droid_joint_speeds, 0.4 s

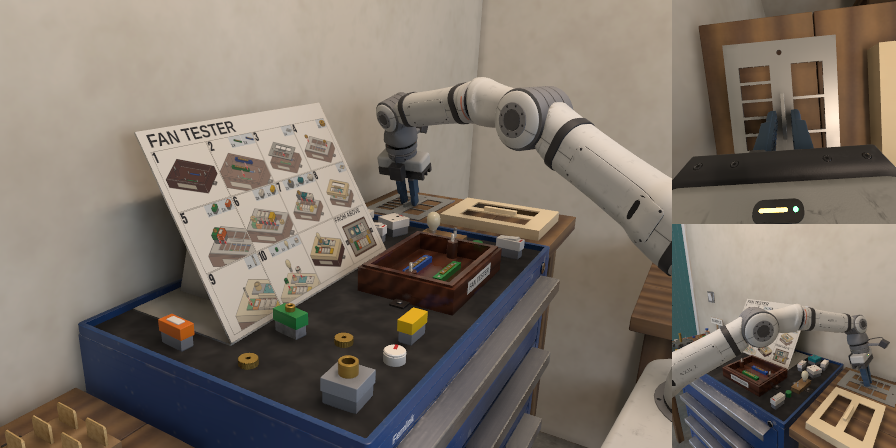R joints 21 59 42 -20 71 70, 751 -344 19, 3 -36 -93, -100 -8 0, 17. Torso joints 476. Camera 48 828 389, 59 -75 -30, -78 -62 1

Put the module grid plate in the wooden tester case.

[0.00, 0.00, 0.00, 0.00, 0.00, 0.00, 1.00, 0.000]
